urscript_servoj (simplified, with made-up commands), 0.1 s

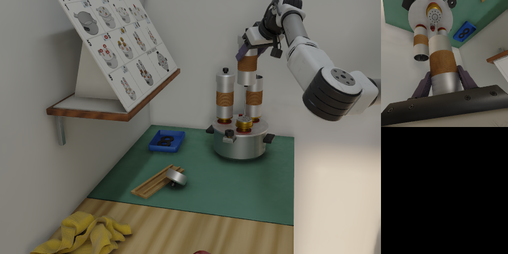R joints -56 94 63 123 94 71 149, 727 -127 368, 55 -45 -70, 64 77 0, 59. Torso joints 670. Base. Camera 466 1092 633, 33 -86 -38, -94 -35 -1
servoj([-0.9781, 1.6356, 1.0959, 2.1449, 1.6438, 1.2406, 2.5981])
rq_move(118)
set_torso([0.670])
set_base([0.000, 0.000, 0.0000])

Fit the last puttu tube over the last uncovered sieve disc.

servoj([-1.0000, 1.5563, 1.2015, 2.2115, 1.7637, 1.1883, 2.5761])
rq_move(141)
set_base([0.000, 0.000, 0.0001])
